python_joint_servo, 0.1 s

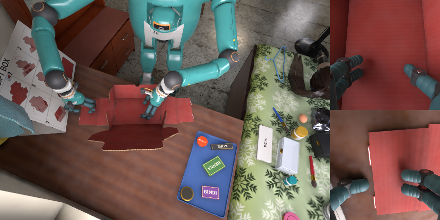R joints 68 69 -57 81 89 -75 -71, 528 -352 4, -1 14 -99, -10 99 14, 44, tips 0 -31 129, 12 30 131, -12 30 131. L joints 72 28 -52 87 67 -69 63, 506 -69 22, 7 -49 -87, -100 -3 -6, 64, tips 0 39 145, 12 -42 147, -12 -42 145. Torso joints 433. Base. Camera 966 -8 796, -51 4 -86, -3 100 6
right.servo_j([1.182, 1.204, -1.003, 1.410, 1.552, -1.302, -1.242])
right.gripper.move(0.044)
right.move_thumb(0.000, -0.031, 0.129)
right.move_index(0.012, 0.030, 0.131)
right.move_middle(-0.012, 0.030, 0.131)
left.servo_j([1.256, 0.488, -0.912, 1.512, 1.168, -1.212, 1.091])
left.gripper.move(0.064)
left.move_thumb(0.000, 0.039, 0.145)
left.move_index(0.012, -0.042, 0.147)
left.move_middle(-0.012, -0.042, 0.145)
torso.move(0.433)
base.move(0.000, 0.000, 0.000)

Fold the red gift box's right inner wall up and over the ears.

right.servo_j([1.189, 1.192, -1.008, 1.419, 1.536, -1.304, -1.219])
right.gripper.move(0.045)
left.servo_j([1.248, 0.479, -0.921, 1.491, 1.168, -1.209, 1.084])
left.gripper.move(0.068)
left.move_thumb(0.000, 0.043, 0.146)
left.move_middle(-0.012, -0.043, 0.147)
torso.move(0.432)
